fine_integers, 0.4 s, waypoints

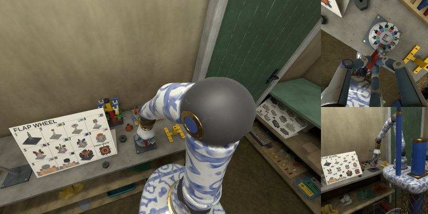R 368 102 143, 12 9 -99, 7 -99 -8, 8, tips 0 -16 146, 8 7 143, -7 7 144. Base. Camera 18 127 748, 67 -21 -72, -30 -96 0
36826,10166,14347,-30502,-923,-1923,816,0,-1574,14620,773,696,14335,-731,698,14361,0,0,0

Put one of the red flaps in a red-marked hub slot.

36854,10138,13264,-30489,-1005,-1865,0,0,-605,14151,367,278,14044,-328,185,14059,0,0,0
